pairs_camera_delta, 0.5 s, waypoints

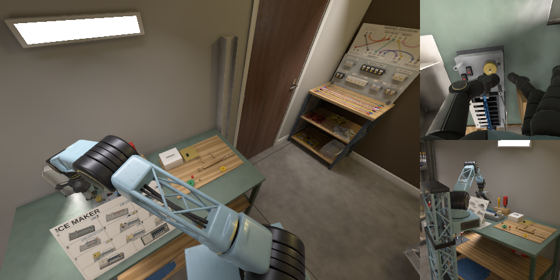R -631 296 881, 1 74 68, -40 -62 68, 19, tips 0 8 164, 30 125 156, 0 50 178, -30 127 155. Base. Camera 928, 0 -73 -69

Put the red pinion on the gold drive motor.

position x=+17 y=-31 z=-22 rotation rx=+0.5 ry=-1.6 rz=-0.9 grip=-1 thumb thumb_x=+0 thumb_y=+0 thumb_z=+0 middle middle_x=+0 middle_y=+0 middle_z=+0 ring ring_x=+0 ring_y=+1 ring_z=-1 | base forward=+0 left=+0 turn_left=+0.0
